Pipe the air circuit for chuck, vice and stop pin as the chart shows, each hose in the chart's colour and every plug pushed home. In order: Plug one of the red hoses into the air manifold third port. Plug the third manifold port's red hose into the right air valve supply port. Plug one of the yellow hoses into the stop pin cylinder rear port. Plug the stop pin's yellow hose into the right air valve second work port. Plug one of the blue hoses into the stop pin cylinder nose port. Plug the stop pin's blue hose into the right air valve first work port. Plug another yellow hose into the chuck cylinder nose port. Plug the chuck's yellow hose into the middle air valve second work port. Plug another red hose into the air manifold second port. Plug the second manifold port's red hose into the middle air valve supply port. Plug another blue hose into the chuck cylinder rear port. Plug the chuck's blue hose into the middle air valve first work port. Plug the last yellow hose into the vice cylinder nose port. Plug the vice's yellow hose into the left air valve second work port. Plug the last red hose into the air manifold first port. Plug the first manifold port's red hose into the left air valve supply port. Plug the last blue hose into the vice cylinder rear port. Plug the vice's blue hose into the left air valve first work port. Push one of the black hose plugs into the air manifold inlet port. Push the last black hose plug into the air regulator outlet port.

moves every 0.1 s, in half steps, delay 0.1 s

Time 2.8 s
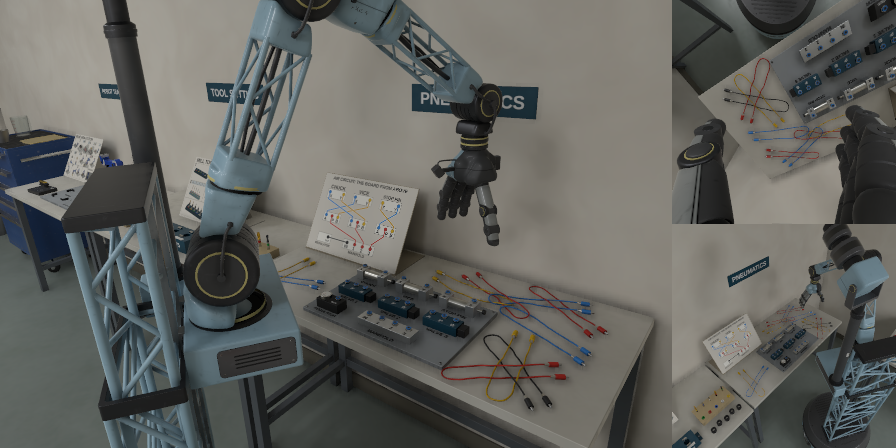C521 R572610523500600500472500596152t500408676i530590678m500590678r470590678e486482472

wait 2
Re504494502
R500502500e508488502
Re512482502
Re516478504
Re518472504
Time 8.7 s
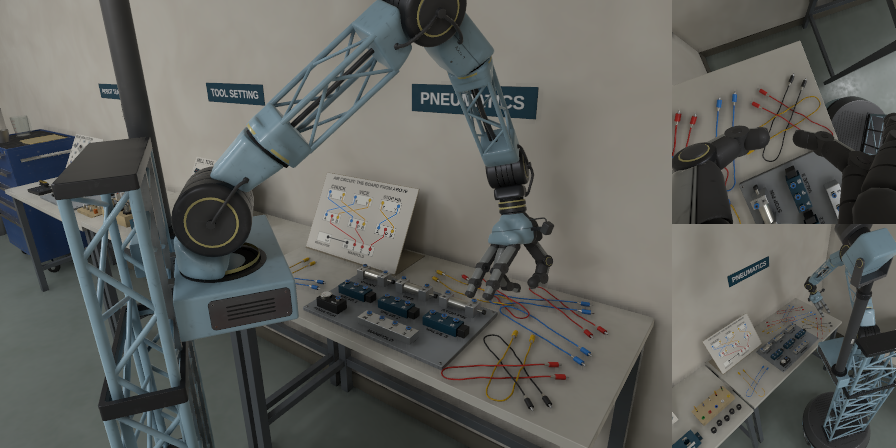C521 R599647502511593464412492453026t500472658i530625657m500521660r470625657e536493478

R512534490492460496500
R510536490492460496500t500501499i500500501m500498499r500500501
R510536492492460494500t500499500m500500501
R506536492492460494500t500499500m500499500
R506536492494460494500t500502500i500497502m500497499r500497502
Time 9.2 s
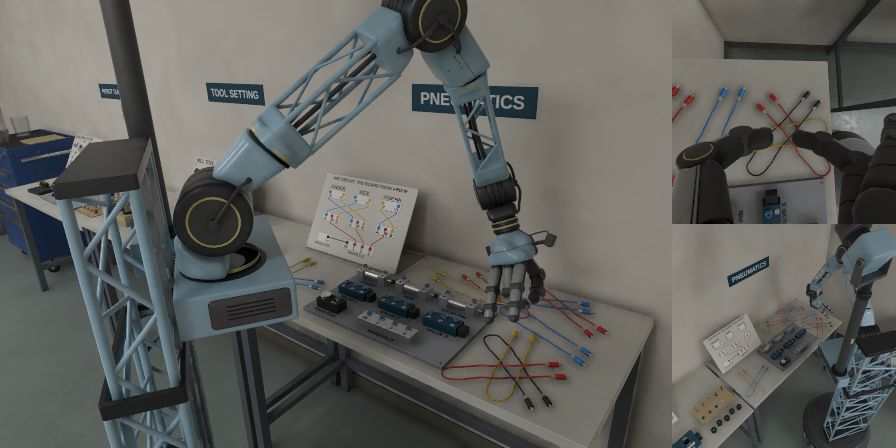C521 R602656500527589464434490426023t500474658i530625657m500521660r470625657e537496483

R504538492494460492500i500500499m500501500r500500499
R502540492494460492500t500502500i500501499m500501500r500501499
R500540496496460492500
R500538496496460492500
R500538494496460492500e514522504
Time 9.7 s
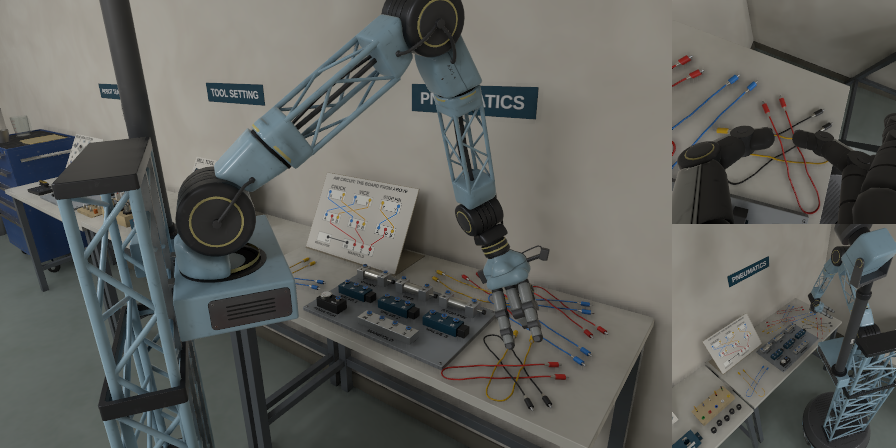C521 R604666498544586472463489408021t500476658i530625656m500521660r470625656e538499490

R498540494496460492500e524526484
R498540494498462492500
R500540496498462490500
R500544496500464492500
R502548498500468492500
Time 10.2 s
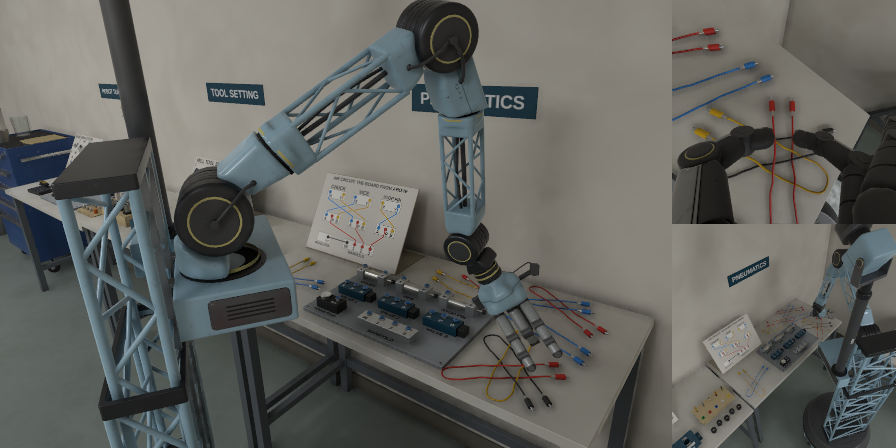C521 R604676498556582487495487401021t500476658i530625657m500521660r470625657e545508484

R500536498502478494500
R500518500
hold
R500500500
hold
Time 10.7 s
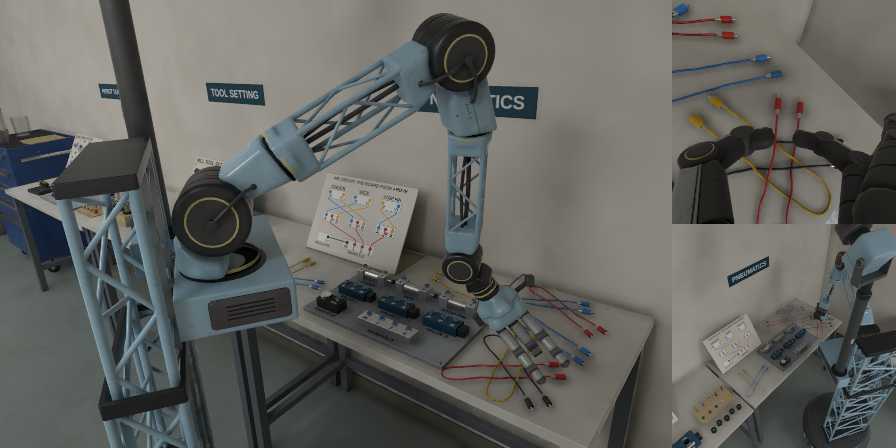C521 R604681498559580493504488401021t500476658i530625657m500521660r470625657e549513479

R500500498
hold
hold
R518512502
R536522506500502500500
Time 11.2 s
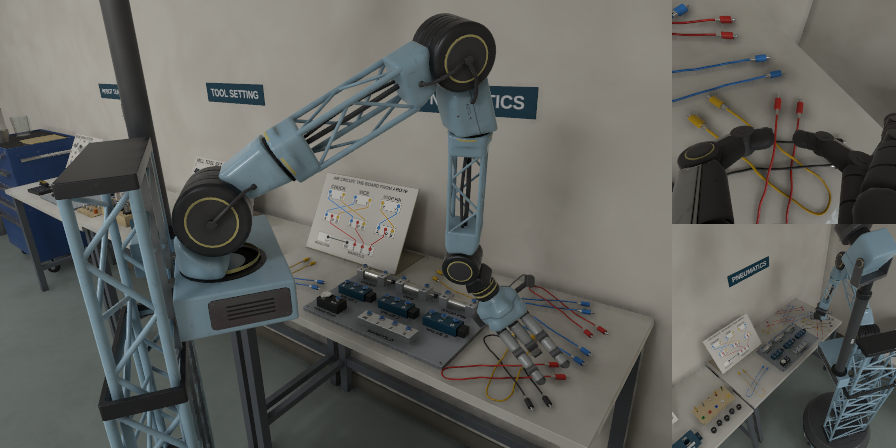C521 R605681498559580493504488401021t500476658i530625657m500521660r470625657e550513479

R548530508
R548528510500502500500
R546530508e516536510
R544530506500502500500e516538508
R530532504e516538502
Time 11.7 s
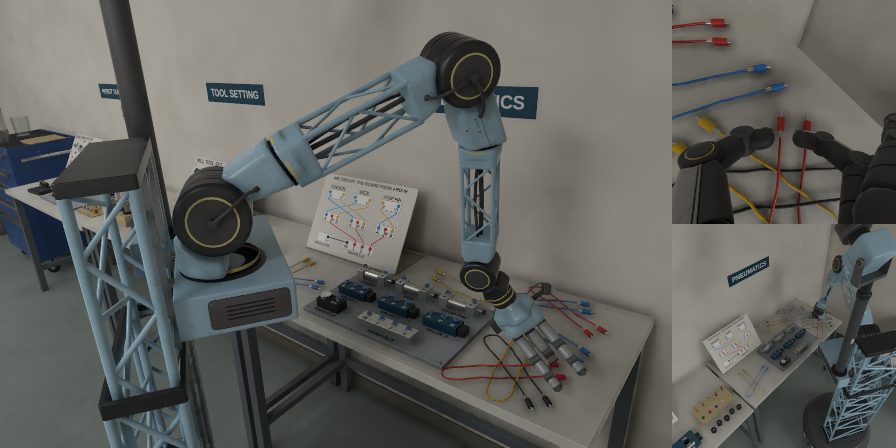C521 R617689500559581491502488401021t500476658i530625657m500521660r470625657e553522482

R512532502
R498528500
R498520500
R500512500
R500508500
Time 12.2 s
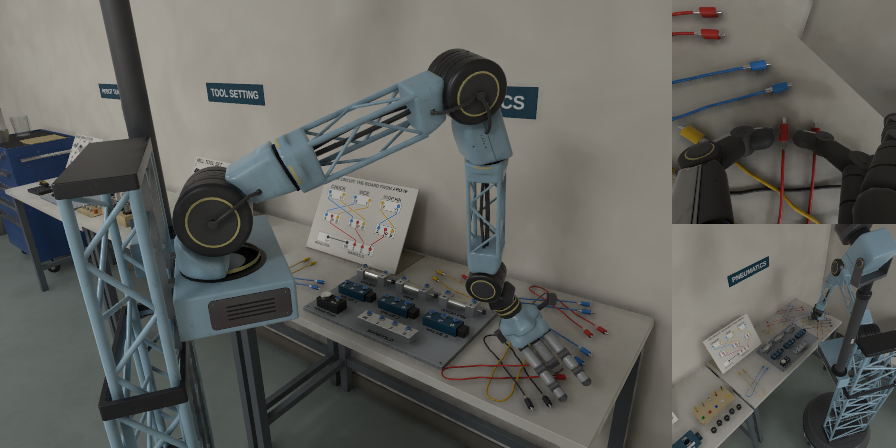C521 R618695500559580491502488401021t500476658i530625657m500521660r470625657e556528482

hold
hold
hold
R500502500
R500504500
hold
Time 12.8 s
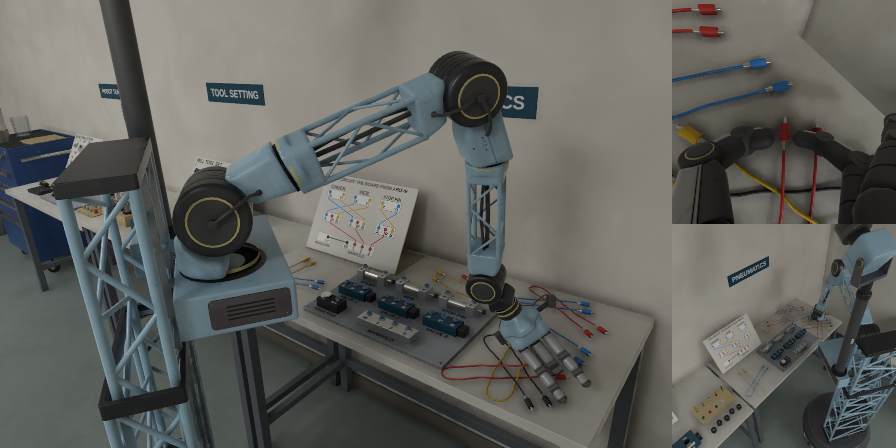C521 R618696500559580492502488401021t500477657i530625657m500521660r470625657e556529482

R500504498t500500501
hold
R498504498
hold
Rt500503501m500497500
Rt500504501m500495500
hold
R500504498t500504500m500495500
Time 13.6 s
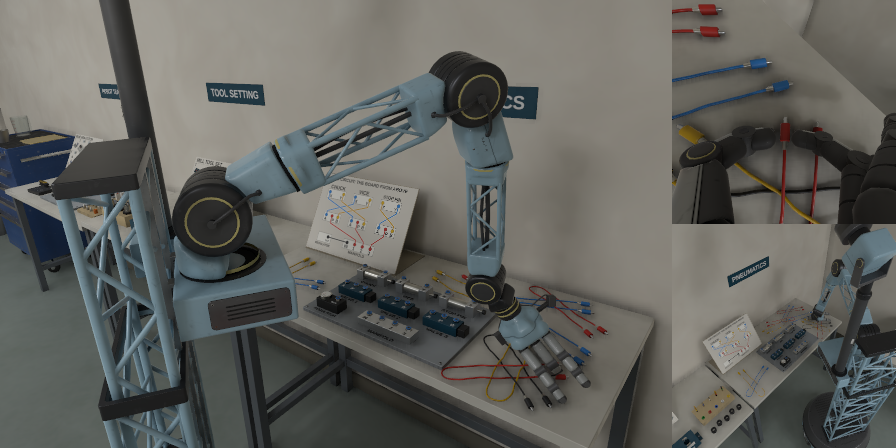C521 R618696500559580492502488401015t500480657i530625657m500518660r470625657e556529481

Rm500495500
Rt500503500m500495500
Rt500503501m500495500
Rt500498501m500499500
Rt500501499i500497503m500496497r500497503
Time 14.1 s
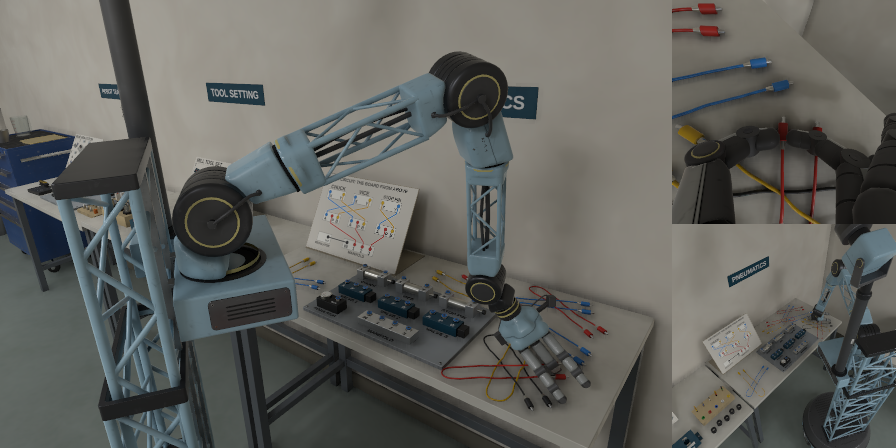C521 R618696500559580492502488401006t500483657i530625657m500512661r470625657e556529482

Ri500495504r500495504
R500500498t500503499i500494505m500495497r500494505
R500492498m500495498
R500484500i500496503m500494498r500496503
R500476500t500504498i500495504r500495504
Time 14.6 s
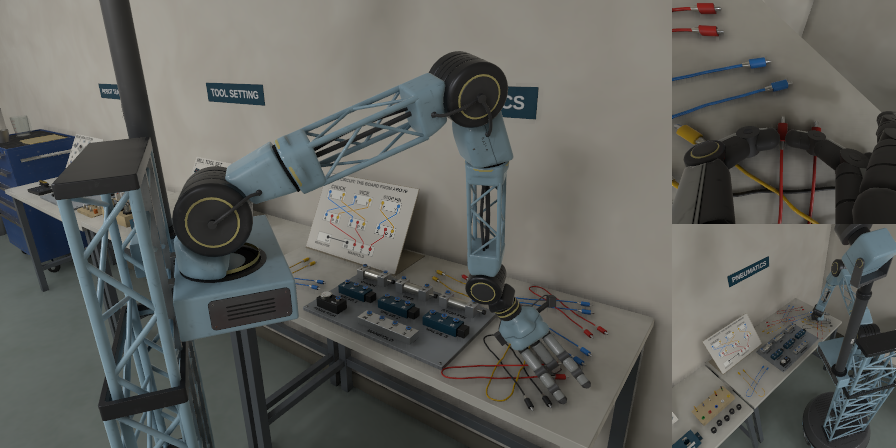C521 R618695500559580492502488401006t500483657i530619661m500512660r470619661e556528482

R498468500t500505498i500492506m500493497r500492506
R500460500i500492506m500492496r500492506
R502448500t500506497i500492505m500491495r500492505
R500440500i500493505m500490495r500492505e474448500
R500448500t500507496i500493504m500489494r500493504e478454500
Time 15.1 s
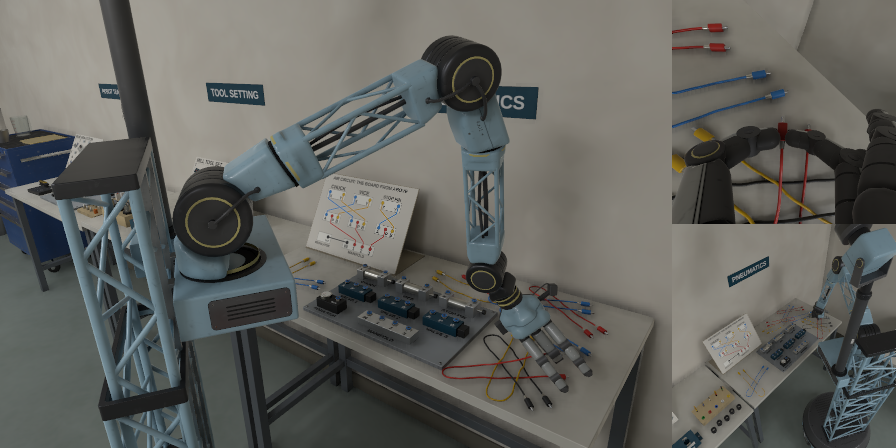C521 R618685500559580492502488401005t500483658i530609669m500512660r470609669e551518482

R500472500i500492504m500488494r500492505e488476502
Ri500495503r500492504e496494504
Ri500494503
Rt500508496i500494503r500496502
Ri500496502r500496502
